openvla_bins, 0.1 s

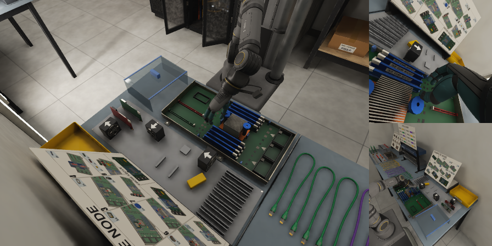R 114 -17 748, 5 58 81, -86 44 -26, 29, tips 16 22 103, 17 64 105, 4 64 105. Base. Camera 684, -5 -58 -81

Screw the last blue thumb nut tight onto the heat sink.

132 126 129 128 128 128 104 128 128 128 128 128 128 128 128 128 128 128 128
